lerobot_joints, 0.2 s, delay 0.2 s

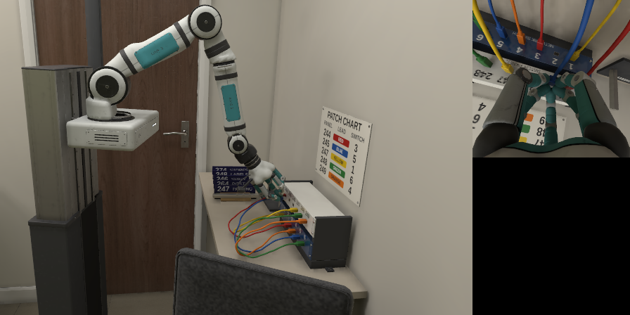R joints -12 49 118 6 -27 -59, 631 110 159, 64 9 -77, 30 89 35, 10, tips 0 -18 145, 17 2 143, 6 8 141, -7 8 141, -8 -5 140. Torso joints 868. Base. Camera 500 -1167 651, -2 96 -27, 100 4 5
{"j1.pos": -12.0, "j2.pos": 48.8, "j3.pos": 118.4, "j4.pos": 5.9, "j5.pos": -27.4, "j6.pos": -58.7, "grip.pos": 6, "thumb_x.pos": 0.0, "thumb_y.pos": -17.7, "thumb_z.pos": 145.0, "index_x.pos": 16.6, "index_y.pos": 2.1, "index_z.pos": 143.3, "middle_x.pos": 5.5, "middle_y.pos": 8.5, "middle_z.pos": 140.7, "ring_x.pos": -6.9, "ring_y.pos": 8.4, "ring_z.pos": 141.1, "little_x.pos": -7.8, "little_y.pos": -4.6, "little_z.pos": 140.4, "t1.pos": 868.0, "forward.pos": 0.0, "left.pos": 0.0, "turn_left.pos": 0.0}

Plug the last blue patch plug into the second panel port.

{"j1.pos": -13.9, "j2.pos": 50.7, "j3.pos": 116.5, "j4.pos": 14.5, "j5.pos": -28.5, "j6.pos": -65.3, "grip.pos": 0, "thumb_x.pos": 0.0, "thumb_y.pos": -10.6, "thumb_z.pos": 141.4, "index_x.pos": 4.8, "index_y.pos": -1.7, "index_z.pos": 138.2, "middle_x.pos": 3.6, "middle_y.pos": 6.0, "middle_z.pos": 139.1, "ring_x.pos": -4.1, "ring_y.pos": 5.8, "ring_z.pos": 139.1, "little_x.pos": -5.7, "little_y.pos": -2.2, "little_z.pos": 138.9, "t1.pos": 868.0, "forward.pos": 0.1, "left.pos": 0.0, "turn_left.pos": 0.0}
